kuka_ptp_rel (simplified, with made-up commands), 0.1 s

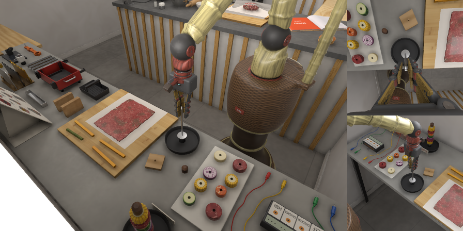R joints 0 5 44 76 0 54 166, 613 0 182, 0 0 -100, 23 -97 0, 17. Torso joints 258. Base. Camera 1024 493 759, -43 -59 -68, -78 62 -4

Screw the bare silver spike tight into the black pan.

PTP_REL {A1 0.08, A2 0.29, A3 -0.18, A4 -0.13, A5 -0.01, A6 0.09, A7 -9.53}
